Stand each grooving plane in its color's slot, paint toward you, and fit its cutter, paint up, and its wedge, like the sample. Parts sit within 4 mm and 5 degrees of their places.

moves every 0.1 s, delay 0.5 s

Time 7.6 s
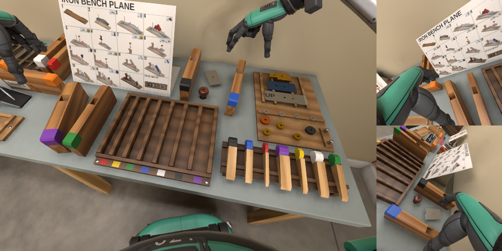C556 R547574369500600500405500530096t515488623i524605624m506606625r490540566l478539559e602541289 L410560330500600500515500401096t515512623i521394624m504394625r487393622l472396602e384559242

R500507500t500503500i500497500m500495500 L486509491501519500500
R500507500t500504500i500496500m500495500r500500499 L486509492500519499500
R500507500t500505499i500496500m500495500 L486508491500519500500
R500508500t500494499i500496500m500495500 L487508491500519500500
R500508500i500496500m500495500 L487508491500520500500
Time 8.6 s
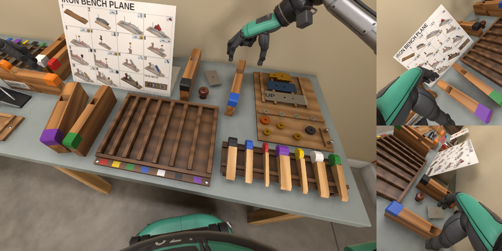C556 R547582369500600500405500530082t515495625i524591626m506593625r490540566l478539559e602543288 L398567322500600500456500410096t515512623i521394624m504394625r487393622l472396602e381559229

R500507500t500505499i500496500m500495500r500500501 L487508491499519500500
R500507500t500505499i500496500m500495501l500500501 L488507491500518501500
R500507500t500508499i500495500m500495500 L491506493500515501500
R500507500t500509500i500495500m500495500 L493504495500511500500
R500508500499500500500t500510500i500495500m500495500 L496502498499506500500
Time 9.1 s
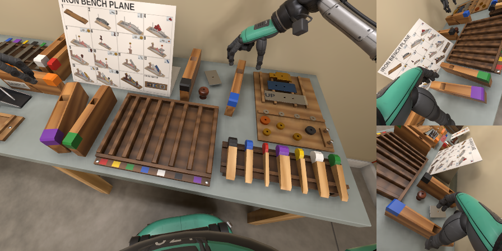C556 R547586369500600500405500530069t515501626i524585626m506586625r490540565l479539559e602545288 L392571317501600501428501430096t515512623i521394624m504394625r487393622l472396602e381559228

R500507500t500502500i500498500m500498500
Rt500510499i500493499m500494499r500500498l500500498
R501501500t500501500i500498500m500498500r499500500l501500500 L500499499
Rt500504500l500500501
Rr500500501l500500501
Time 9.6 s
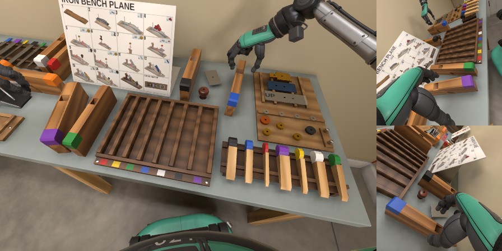C556 R547590369500600500405500530053t515510625i523578626m506578625r490540566l479539560e602546288 L386574314501600501413501452096t515512623i521394624m504394625r487393622l472396602e381558231

Rt500502500
R500503500
R499510500
R498516500
R498519500
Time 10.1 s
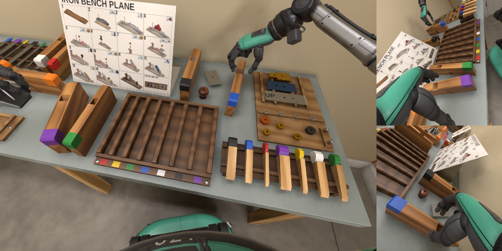C556 R547591369500600499405500530041t515518625i523574626m506574625r490540566l479539560e601547288 L386575314500600500412500452096t515512623i521394624m504394625r487393622l472396602e381558232

R499519500
R500517500
R500512500
hold
hold
hold
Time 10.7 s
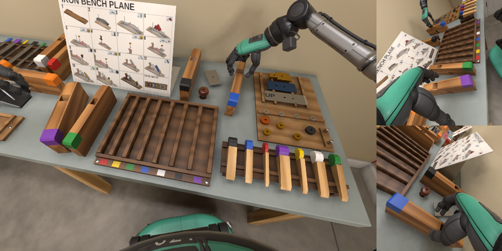C556 R547597369500600499405500530041t515518625i523574626m506574625r490540566l479539560e601549288 L386575314500600500412500452096t515512623i521394624m504394625r487393622l472396602e381558231

Rt500506500i500494500m500494500
Rt500511500m500490500
Rt500507500i500494500m500495500
Rt500505500i500494500m500495500
Rt500507498i500496499m500497499r500500499l500500499
Rt501519494i499492497m500491496r500500497l500500497
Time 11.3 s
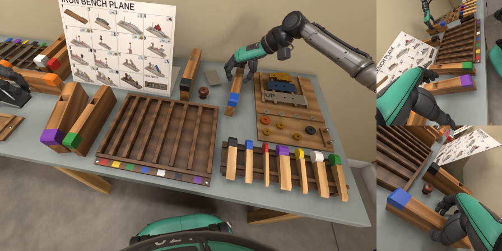C556 R547602369500600499405500530041t515518625i523574626m506574625r490540566l479539560e600551287 L386575314500600500412500452096t515512623i521394624m504394625r487393622l472396602e381558231

R500500500t503529489i498487495m500487494l501500497
Rr500500497
Rt503529489i498486496m499485494r500500497l501501498
Rr500500497l501501498
Rr500500497l500500498
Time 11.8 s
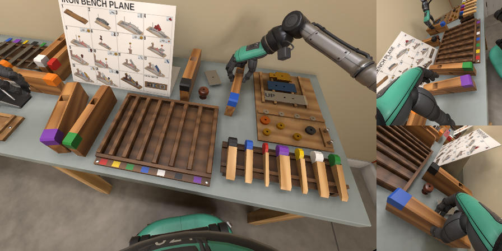C556 R547602369500600499405500530025t515526625i524566625m506566626r490540566l478539559e600551287 L386575314500600500412500452096t515512623i521394624m504394625r487393622l472396602e381558231

Rt503528490r500500497l500500498
Rt503526491m500486495l500500498
R500497500t502524491i499488496m500487495r500501498l500501498
R500487500t502523492m500488495r500501498l500501498
R500474500t502522493i499489497
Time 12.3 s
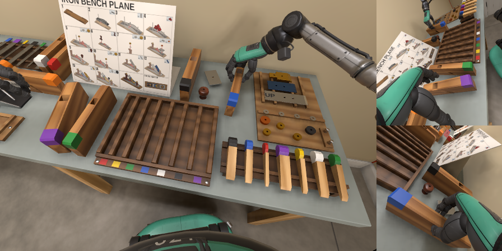C556 R547602369500600499405500530023t515528624i523566625m506566625r490540561l479540555e600551287 L386575314500600500412500452096t515512623i521394624m504394625r487393622l472396602e381558232

R500457500t502521493m499489495r499501499l500501499
R499445499i499490497
R496439497t502521494m499489496r500501499e503479503
R490444493501499500500e503480503
R475464483501498500500t502524492i498489496m500488495r500502499e504488499
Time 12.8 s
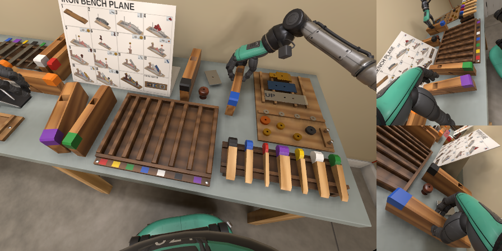C556 R547600369500600499405500530023t515527624i524566625m507566625r490541557l478541552e600550287 L386575313500600500412500452096t515512623i521394624m504394625r487393622l472396602e381558231

R461483473501498500500
R452495468501498500500
R451498467501497500500
R450499467501497500500t502527490i499487496m499487494
R451499467502497500500m499486494
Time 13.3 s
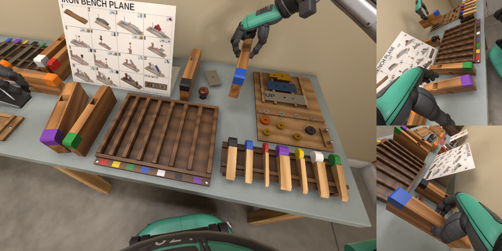C556 R544574368500600501404500530023t515527624i524566625m506566625r490542556l478542551e602542289 L386575314500600500412500452096t515512623i521394624m504394625r487393622l472396602e381558231

R451498467502498500500e491501507
R451498467502498500500e487500510
R451498467502497500500e483501512
R451499467e480503513
R451498467501498500500e476502515
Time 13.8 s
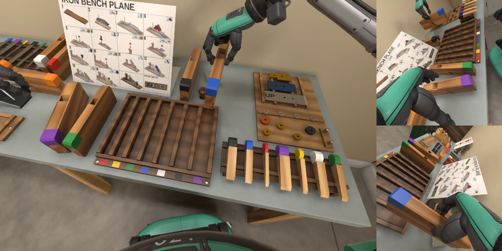C556 R521572352501600503403500525023t515527624i523566625m506566625r490543556l478542551e602543289 L386575314500600500412500452096t515512623i521394624m504394625r487393622l472396602e381558231

R451499467502497500500t502525491i498488497m500487495e473502515
R452502468502497500500e471503515
R456508470502498500500e471505512
R471523480t502523493i499488497m499487495e481511505
R486534490501499500500t502522493i499489497m499488495e493515498
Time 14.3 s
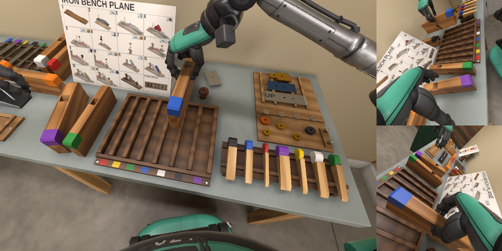C556 R496572335501600505402500522023t515528624i524566625m506566625r490543556l478542551e594544294 L386575314500600500412500452096t515512623i521394624m504394625r487393622l472396602e381558231

R497538497t501521493e501517495
R500530499t501519494i499491497m500489495e503513495
R501516500t501518495m500490496
hold
Rt501521494m499489496
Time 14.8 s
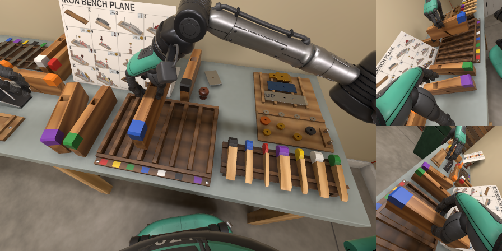C556 R476579322502600508402500518023t516527624i524566625m506566625r490543556l478542551e581546300 L386575314500600500412500452096t515512623i521394624m504394625r487393622l472396602e381558232

R500498499
Rt502522493i499490497m499489495
R500499499
R500501499501500500500
R500504499
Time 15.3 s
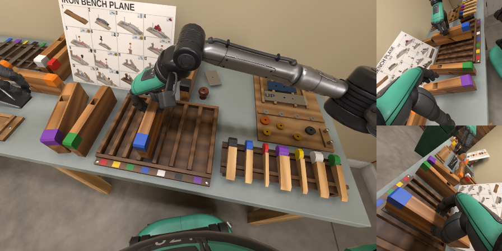C556 R476589321502600508402500518024t515527624i524566625m506566625r490543556l478542551e581552298 L386575314500600500412500452096t515512623i521394624m504394625r487393622l472396602e381558231

R500506499
R500508499
R500510499
R500510499
R500507499
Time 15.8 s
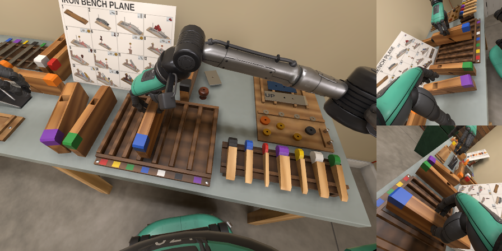C556 R476590321502600509402500518023t516527624i524566625m506566625r490543556l478542551e581552298 L386575314500600500412500452096t515512623i521394624m504394625r487393622l472396602e381558231

R500504497t501523492i498490497m500488495
R499501495
R499501497499500500500
R500503501496500501500i499489497
R501506504494500501500
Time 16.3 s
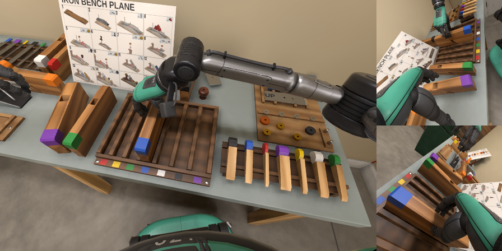C556 R475595321502600509402500518023t516527624i524566625m506566625r490543556l478542551e581554297 L386575314500600500412500452096t515512623i521394624m504394625r487393622l472396602e381558231

R502506506494500501500t502524492
R501504504496500501500
hold
hold
hold
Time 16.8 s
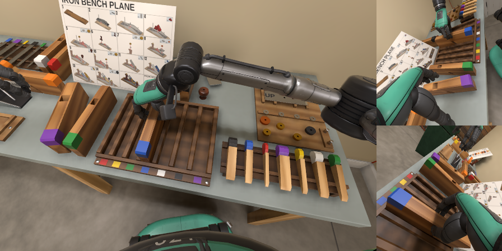C556 R475598320501600506402500518023t515527624i524566625m506566625r490543556l478542551e581555297 L386575314500600500412500452096t515512623i521394624m504394625r487393622l472396602e381558231

hold
R500500500t501512497i499495499m500494498
Rt499500500i500500501m500499500
Rt500499500i500501500m500501500
Rt500499500i500502500m500502500
Rt500499500i500502500m500502500
Rt500498500i500503500m500502500
Ri500501500
hold
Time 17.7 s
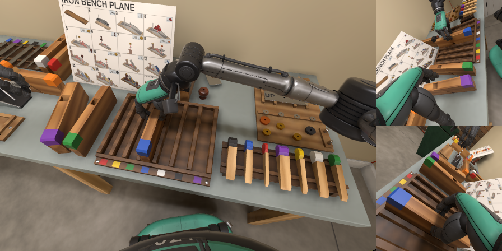C556 R475599322500600501402500518026t515525625i524566626m507566626r490543556l478542551e581556297 L386575314500600500412500452096t515512623i521394624m504394625r487393622l472396602e381558232

R500495500i500501500m500501500r500499502l500500503
R500486500r500498506l500499503
R500478500t500497500i500504500m500504500r500499504l501498506
R501475500r500498506l500499503
R504478507t500496500i500504500m500504500r500499505l500500503
R509483518501500499500r500498503l500500502
R515489533503501499500i500502500m500502500r500500502
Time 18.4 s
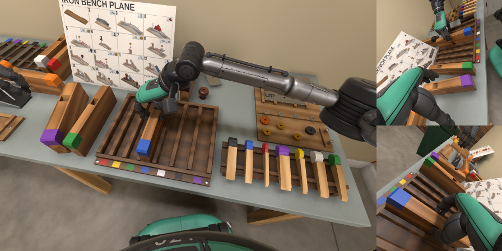C556 R475598322500600501402500518032t515523625i524570626m507570625r490543557l478542553e581556297 L386575314500600500412500452096t515512623i521394624m504394625r487393622l472396602e381558231

R520494545504501499500e504490502
R523498551504501499500t500499500i499501500m500501500l501500501
R524500553505501499500
R524500553505501499500t500499500i500501500m500501500l500499501
R524500553505501499500t500499500l500499501
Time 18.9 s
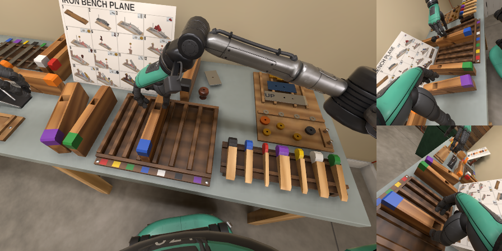C556 R478588327501600502402500518041t515519625i524575626m507575626r490540565l478540558e581552298 L386575314500600500412500452096t515512623i521394624m504394625r487393622l472396602e381558232

R524499553505501499500t500499500i500501500m500501500
R524500553506501499500t500499500
R524500553506501499500t500499500i500501500m500501500
R524501552505502499500t500499500
R520504544504502499500
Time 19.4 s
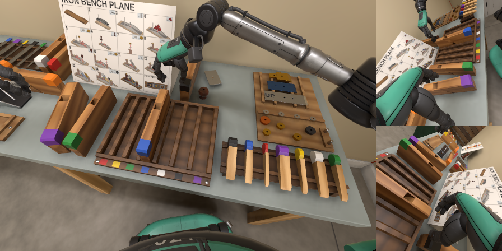C556 R489587353502600509402500520043t515518625i524576626m507576626r490540566l479539559e581549299 L386575314500600500412500452096t515512623i521394624m504394625r487393622l472396602e381558231

R513509530504501499500
R507510516
R503506507
R501501502
hold
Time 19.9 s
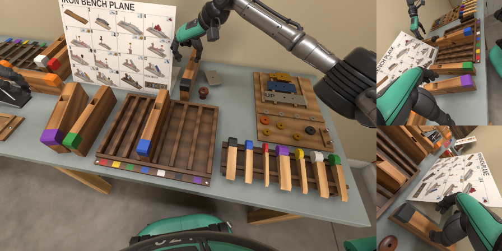C556 R501588380504598517402500522046t515517625i524577626m507577626r490540566l479539560e574547302 L386575314500600500412500452096t515512623i521394624m504394625r487393622l472396602e381558231

hold
R499507500
R499514500e499502500
R499520500
R500519501
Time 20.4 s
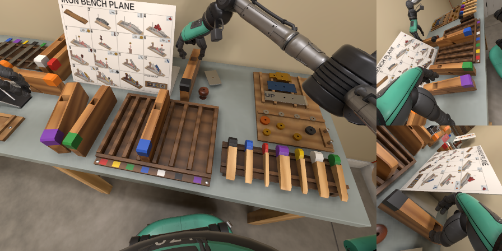C556 R504591386505598520403500522046t515516625i524577626m507577626r490540566l479539560e569546303 L386575314500600500412500452096t515512623i521394624m504394625r487393622l472396602e381558231

R500518500
R500514500
R500508500
hold
R500500500
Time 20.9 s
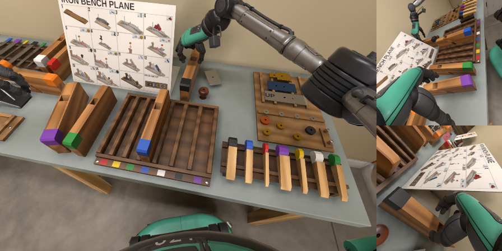C556 R503597386505598520403500523046t515516625i524577626m507577626r490540566l479539560e569547303 L386575314500600500412500452096t515512623i521394624m504394625r487393622l472396602e381558231

Rt500503500i500497500m500497500
Rt500506500i500494500m500494500
Ri500494500
Rt500505500i500494500m500494500
Rt500501500i500499500m500499500
Rt501508498i500496499m499497498r500500499l500500499
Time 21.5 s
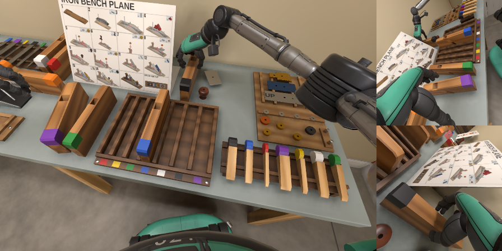C556 R503602387505598520403500523046t515516625i524577626m507577626r490540566l479539560e567550303 L386575314500600500412500452096t515512623i521394624m504394625r487393622l472396602e381558231

Rt502520494i499491497m499492496r500500497l501500497
Rt503531490i498485496m499486495
Rt503530489r500500497l501501497
Rt503531489i498484495m500485495r500500497l501500497
Rr500500497l500500498
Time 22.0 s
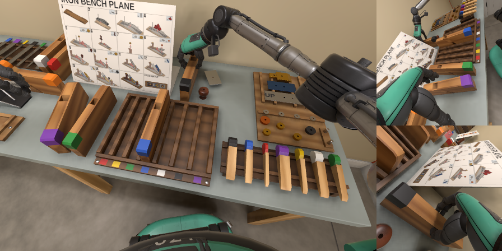C556 R503602387505598520403500523033t515521625i524570626m507570626r490540566l479539560e567550303 L386575314500600500412500452096t515512623i521394624m504394625r487393622l472396602e381558231

Rr500500497l500500498
Rt503530490r500501497l500500498
hold
Rt502528491i498486496m499487495r500501498l500501498
Rt502527492m499488496
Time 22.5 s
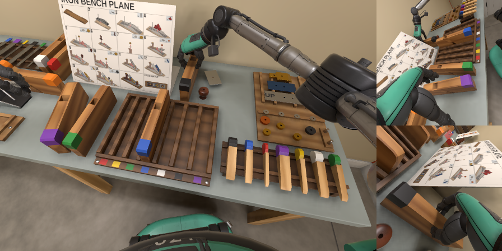C556 R503602386505598520403500523029t515525624i523569625m506569625r490540562l479540556e567550303 L386575314500600500412500452096t515512623i521394624m504394625r487393622l472396602e381558231

Rt502526492i499487497r499501499
Rt502525492i499488497m499489496r499501499l500501499
hold
Rt502523493r500501499l500501499
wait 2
R500487499
R500474499
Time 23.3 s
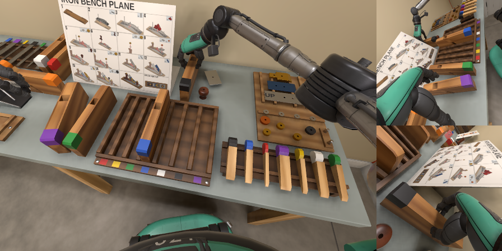C556 R503602386505598520403500523029t515524624i524568625m506569625r490542557l478541551e567550303 L386575314500600500412500452096t515512623i521394624m504394625r487393622l472396602e381558231

R499456500
R499446499
R499440496
R500444491e510477502
R499460474501499500500e525487496
R498479456e537499489
R497493444501499500500e541506484
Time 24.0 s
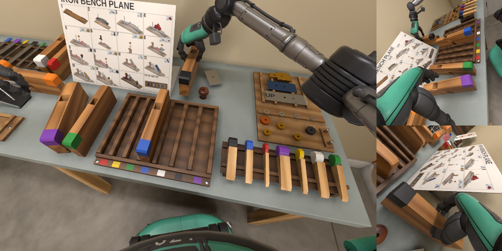C556 R503591386505598520403500523029t515524624i524568625m506569625r490543556l478542551e569547303 L386575314500600500412500452096t515512623i521394624m504394625r487393622l472396602e381558231

R497497441502499500500e538506483
R496500441502499499500t501524493r500501500e533504483
R496500442501499499500e529503484
R496499443501499500500e525501485
R497500442501498500500e522501485
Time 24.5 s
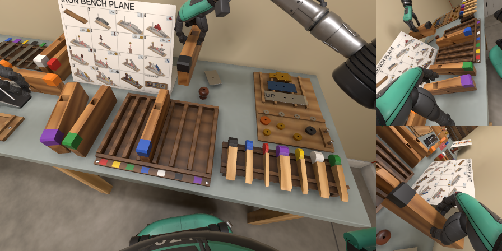C556 R503572374505598522402500522029t515524624i524569625m506569625r490543556l478542551e578540302 L386575314500600500412500452096t515512623i521394624m504394625r487393622l472396602e381558231

R497499442501498500500e519500486
R496499442501499500500e516499488
R496504443501499499500e513500490
R496510448501499499500
R498523465
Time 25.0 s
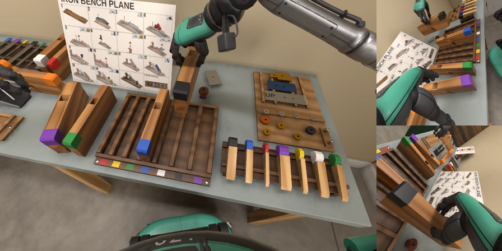C556 R501571345505596526402500520029t515524624i524568625m506569625r490543556l478542551e595541294 L386575313500600500412500452096t515512623i521394624m504394625r487393622l472396602e381558231

R499534484t500523493
R500536496500500500500
R500529499
R500515499
hold
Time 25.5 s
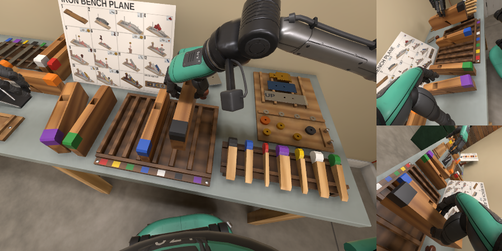C556 R500574318505596529402500518029t515524624i524568625m506569625r490543556l478542551e603542288 L386575314500600500412500452096t515512623i521394624m504394625r487393622l472396602e381558231

R500498499
hold
hold
hold
R501501500
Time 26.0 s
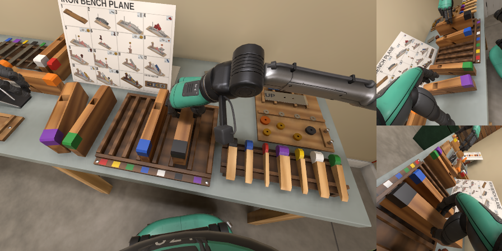C556 R500588316505596529402500518029t515524624i524568625m506569625r490543556l478542551e604548284 L386575314500600500412500452096t515512623i521394624m504394625r487393622l472396602e381558231

R502503500
R502507500
R501508499
R500510499
R500510499
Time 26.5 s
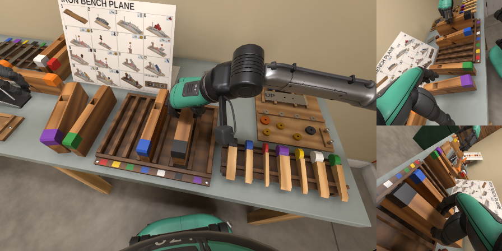C556 R500589316505596529402500518029t514524624i524568625m506569625r490543556l478542551e604548284 L386575314500600500412500452096t515512623i521394624m504394625r487393622l472396602e381558231

R500509499
R500505498
R499502496500500501500
R499500495499500501500
R500502498497500501500
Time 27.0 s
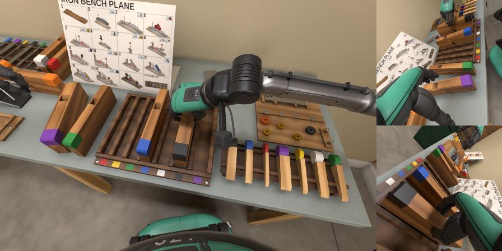C556 R501593316505596529402500518029t514524624i524568625m506569625r490543556l478542551e605549283 L386575314500600500412500452096t515512623i521394624m504394625r487393622l472396602e381558231

R501504502495500501500
R501506505494500501500
R501505505495500501500
R501502503497500500500
hold
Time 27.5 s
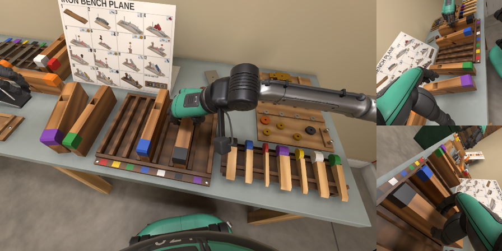C556 R500596315504596528402499518029t514524624i524568625m506569625r490543556l478542551e605551282 L386575314500600500412500452096t515512623i521394624m504394625r487393622l472396602e381558231

hold
hold
hold
Li501500500r500508501l500501501
Li502500500m501500500r500538496l502520507
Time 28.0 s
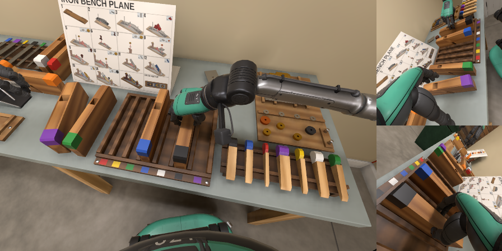C556 R501599317504598520402500518029t514524624i524568625m506569625r490543556l478542551e605551283 L386575314500600500412500452096t515512623i521394624m504394625r487393622l472396602e381558231

Lm502500500r502562471l505552498
Li502500500r502551451l507561471
Lr503524453l505539452
Ll502512465
Ll500499484
Lr500500498l501500497
R500500500t501512497i499493498m500494498 L502501502500501500500t500498501i500503501m500501500r500499498l500499497
Rt500499500i500499500m500499500 L505503505500503500500t500491503i499506502m500505501l500500498
